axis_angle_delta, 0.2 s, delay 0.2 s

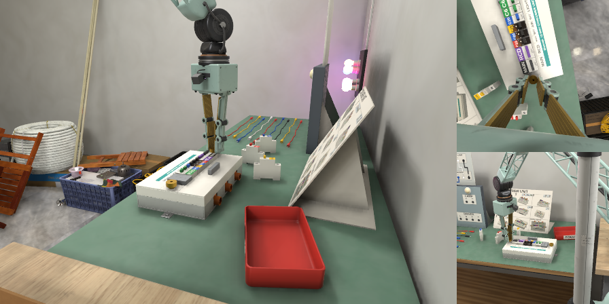R 603 710 944, 0 0 -100, -91 41 0, 24. Base. Camera 937 -92 1202, -32 89 -31, 94 34 0

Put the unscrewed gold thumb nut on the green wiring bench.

position: -0.1 0.0 0.0; rotation: 0.00 0.00 1.00 11.3; gripper: 0.0
base: 0.0 0.0 0.0
